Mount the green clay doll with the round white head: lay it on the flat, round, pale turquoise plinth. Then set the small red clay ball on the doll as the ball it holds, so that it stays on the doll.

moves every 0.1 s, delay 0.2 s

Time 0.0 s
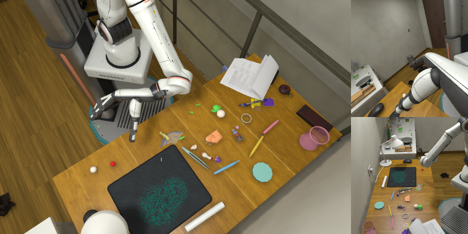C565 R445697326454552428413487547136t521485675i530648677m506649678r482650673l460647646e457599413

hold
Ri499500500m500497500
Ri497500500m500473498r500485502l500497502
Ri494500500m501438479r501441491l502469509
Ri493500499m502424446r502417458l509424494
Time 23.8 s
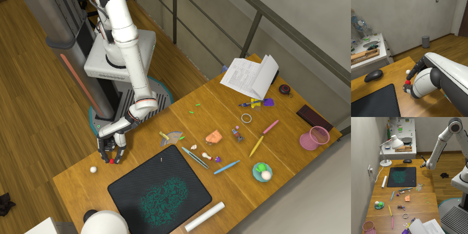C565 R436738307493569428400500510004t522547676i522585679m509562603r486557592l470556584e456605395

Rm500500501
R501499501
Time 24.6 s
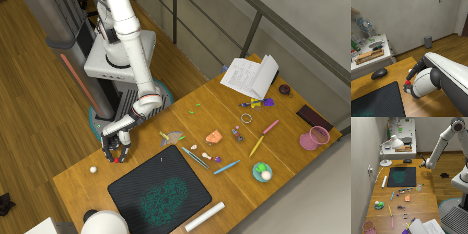C565 R445734307498567426400500503004t522547676i522585679m509562604r486557592l470556584e457603400

R550488499495488499500
R551491499495488499500
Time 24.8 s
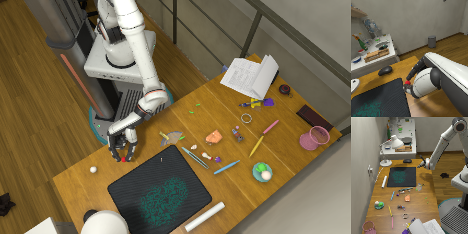C565 R454730307502565424400500497004t522548676i522584679m509562604r486557592l470556584e459603403

R551494499495489499500
R552496498496488499500
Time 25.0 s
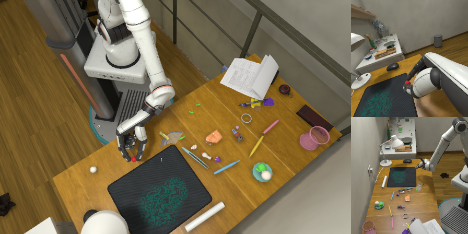C565 R466727306509562422401500488004t522548676i522584679m509562604r486557592l470556584e462603404

R553497498498488499500
R552499498499488499500
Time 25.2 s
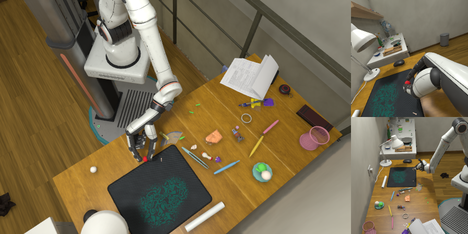C565 R477726306515560421402500481004t522548676i522584679m509562604r486557592l470556584e466604405

R553499498499488499500
R552500498499488499500
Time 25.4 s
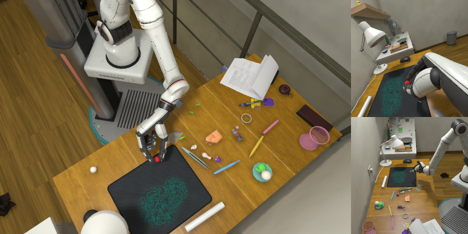C565 R489726306522559422404500473004t522548676i522584679m509562604r486557592l470556584e469605405

R552500498498488499500
R552500498499487499500
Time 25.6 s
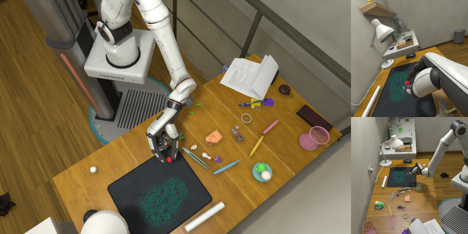C565 R501726306528558424406500465004t522548676i522584679m509562604r486557592l470556584e472607405

R552500498499487499500
R552500498499488499500
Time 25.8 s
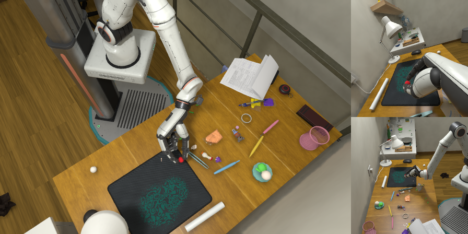C565 R513726305535557425410499457004t522548676i522584678m509562604r486557592l470556584e476608405

R553500498499488498500
R552500497499488498500
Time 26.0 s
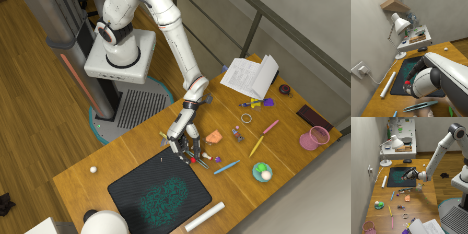C565 R524726305541556428414499449004t522548676i522584678m509562604r486557592l470556584e479610404

R552500497499488499500
R551501497500488499500
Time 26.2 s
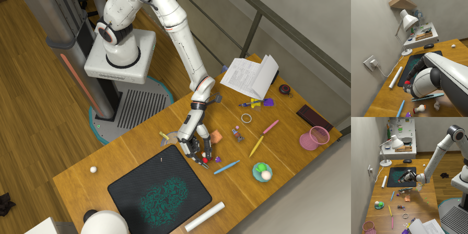C565 R536726305548555431418499443004t522548676i522584678m509562604r486557592l470556584e483613404

R551503497501488500500
R552505497501488501500
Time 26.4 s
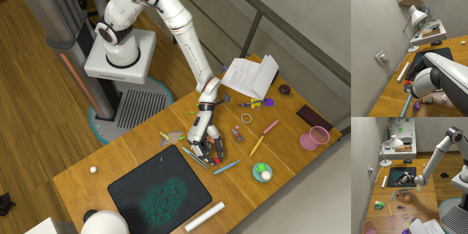C565 R548726304553555435423499436004t522548676i522584678m509562604r486557592l470556584e486615403

R552506497501488501500
R550508497502488501500
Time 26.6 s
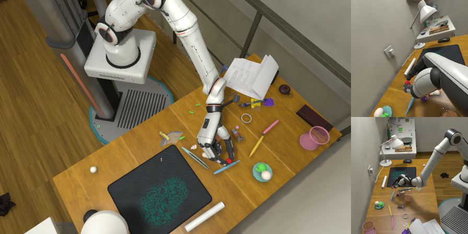C565 R560727304558555440428499430004t522548676i522584678m509562604r486557592l470556584e490618402

R545511497502489501500
R540512497501490501500
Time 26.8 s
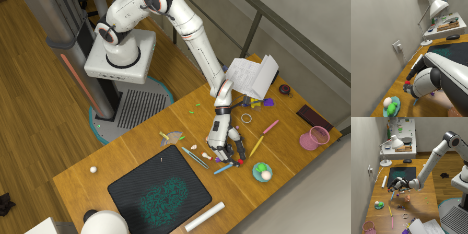C565 R571729304562556445434499424004t522548676i522584678m509562604r486557592l470556584e493622401

R533512498501491501500
R527511498501493500500
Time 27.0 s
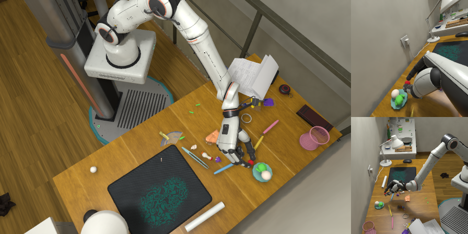C565 R581731303565558451440499420004t522548676i522584678m509562604r486557592l470556584e496626399

R519509498500495499500
R513507499500496499500
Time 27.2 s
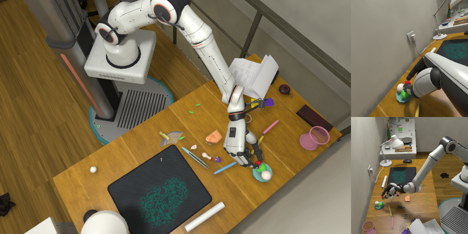C565 R589734303567559455445499416004t522548676i522584678m509562604r486557592l470556584e499629398

R506503499
R501500499500499500500
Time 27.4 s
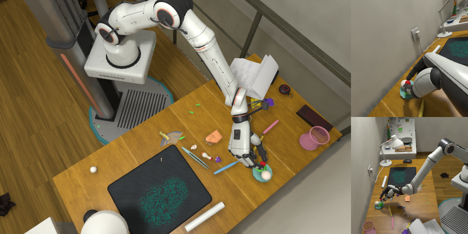C565 R593736303569558457448499415004t522548676i522584678m509562604r486557592l470556584e500632398

hold
hold
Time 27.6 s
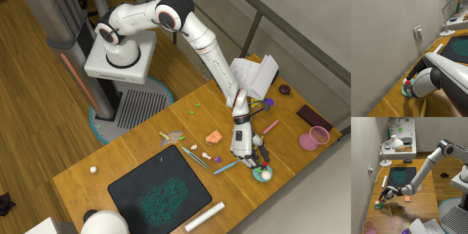C565 R594737303570558458449500414004t522548676i522584678m509562604r486557592l470556584e500632397

hold
hold
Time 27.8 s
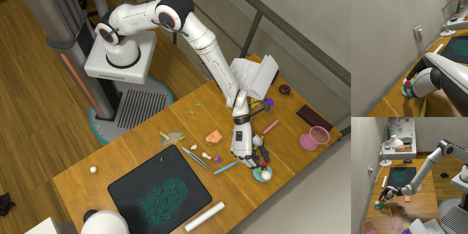C565 R594737303570559458449500414004t522548676i522584678m509562604r486557592l470556584e500632397

R498499500
hold
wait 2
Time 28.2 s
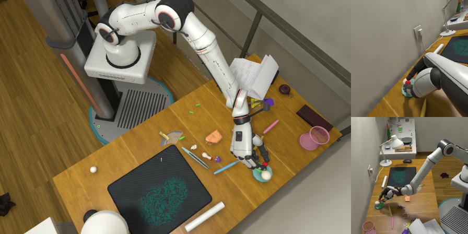C565 R594737303570559458449500414004t522548676i522584678m509562604r486557592l470556584e500632397

R500503500
R500507499499500499500
R500509499
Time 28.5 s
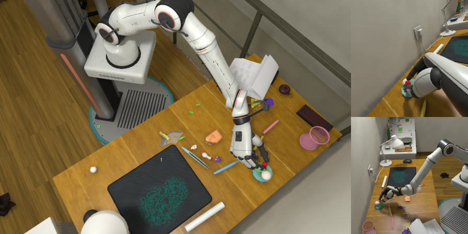C565 R594737303570559458449500414004t522548676i522584678m509562604r486557592l470556584e500632397

R500508499
R500506500
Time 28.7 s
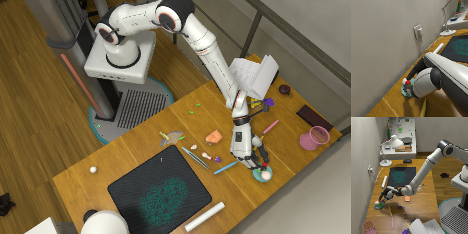C565 R594739302570558458449499414004t522548676i522584678m509562604r486557592l470556584e501634396

R500505500
R499504501
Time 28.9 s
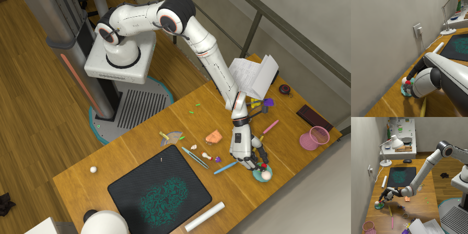C565 R594741302570558458449499414004t522548676i522584678m509562604r486557592l470556584e502635396

R499503501
hold
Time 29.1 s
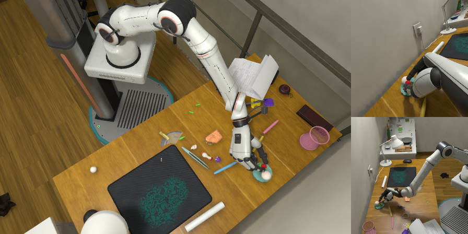C565 R595742302570558458449499414004t522548676i522584678m509562604r486557592l470556584e503636396

hold
hold
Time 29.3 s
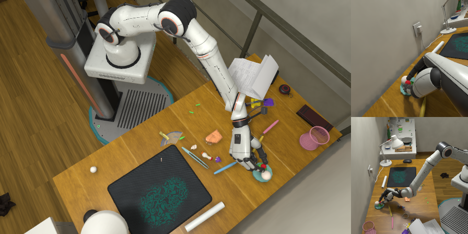C565 R594743302570558458449499414004t522548676i522584678m509562604r486557592l470556584e503636396

Ri500500499
Rt500497500i500504500m500500501r500500501
Rt500493500i499508500l500500501
Rt500492500i499509500m500500501
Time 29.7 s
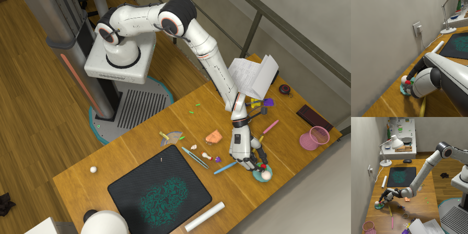C565 R594743302570558458449499414005t522547676i522585678m509562604r486557593l470556584e503636396

R499499500
hold
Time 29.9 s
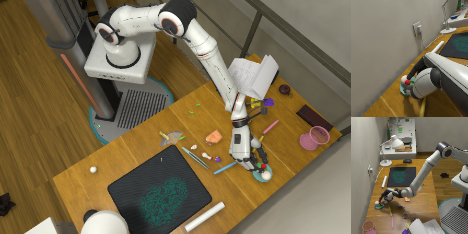C565 R594743302570558458449499414013t522542676i522591678m509562605r486557593l469556584e503636396

Rl501500500
hold
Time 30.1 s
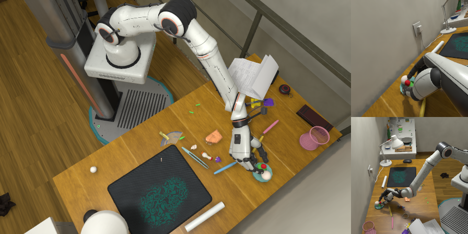C565 R594743302570558458449499414017t521539676i522593678m509562606r486557593l470556584e503636395

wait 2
R498494504
R495489509
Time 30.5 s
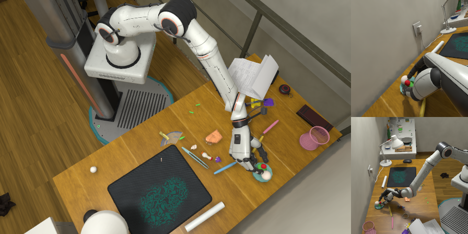C565 R594743302570558458449499414017t521539676i522593678m509562606r486557593l470556584e503636395

R493483513
R491480515
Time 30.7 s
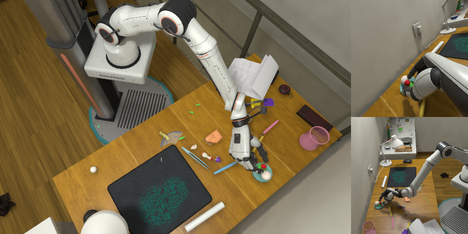C565 R594741304570558458449499414017t521539676i522593678m509562606r486557593l470556584e502634397

R486474515
R481470514
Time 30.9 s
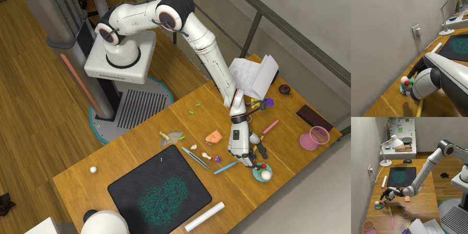C565 R592737307570557458449499414017t521539676i522593678m509562606r486557593l470556584e500630399

R476466512
R473464511m499500500
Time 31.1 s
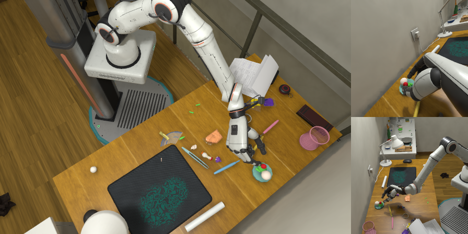C565 R588731310570557458449499414017t521539676i522593678m509562606r486557593l470556584e495624402

R473467509
R477473508
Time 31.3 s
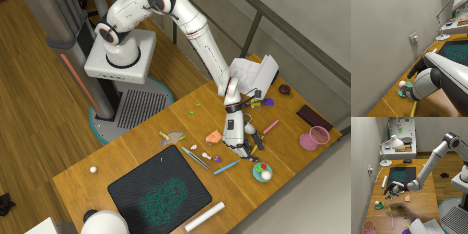C565 R583725312570557458449499414017t521539676i522593678m509562606r486557593l470556584e493620403

R483479506i500501500
R487484504
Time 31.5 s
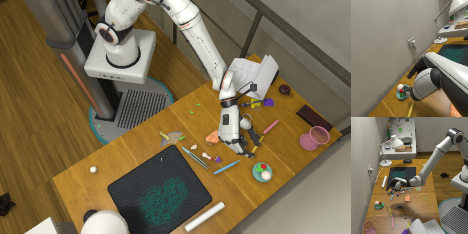C565 R577717314570557458449499414017t521539676i522593678m508562606r486557593l470556584e484612407

R493491502i501501500
Rm499500500
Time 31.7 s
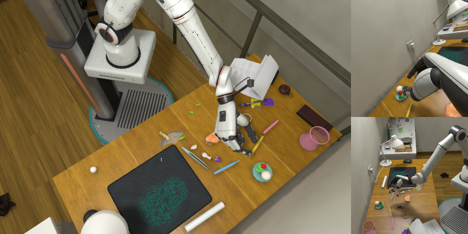C565 R574714315570558458449499414017t521539676i522593678m508562606r486557593l470556584e480609409

R499499500
hold
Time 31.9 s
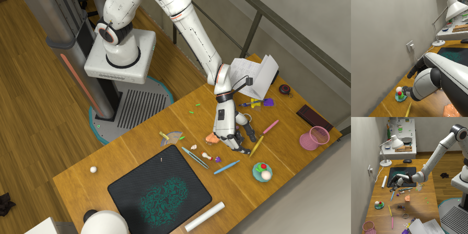C565 R573713315570558458449499414017t521539676i523593678m508562606r486557593l470556584e480609409

Rm499500500
hold
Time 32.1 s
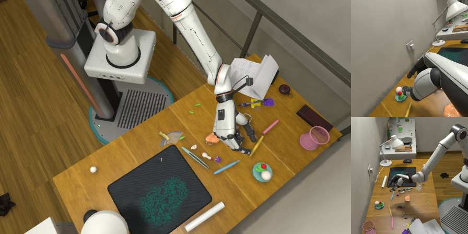C565 R573713315570558458449499414017t521539676i523593678m507562606r486557593l470556584e480609409

hold
Ri501500500
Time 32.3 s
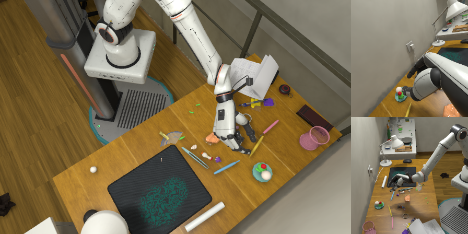C565 R573713315570558458449499414017t521539676i524593678m507562606r486557593l470556584e480609409

hold
Rm499500500
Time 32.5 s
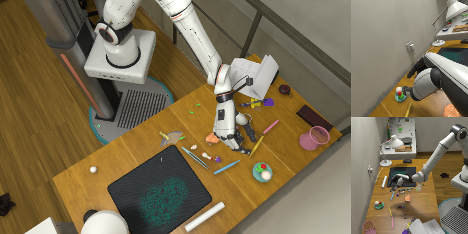C565 R573713315570558458449499414017t521539676i524593678m507562606r486557593l470556584e480609409

hold
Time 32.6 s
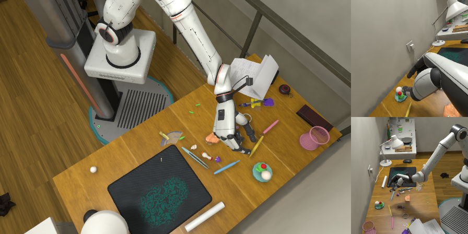C565 R573713315570558458449499414017t521539676i525593678m507562606r486557593l470556584e480609409

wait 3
Rm499500500
Ri501500500
hold
Rm499500500
hold
Rm499500500
Ri500501500
Rm498500500
hold
Ri501501500
hold
Rm498499500
hold
Ri501500500
Rm498500500
hold
hold
Rr499500500
done
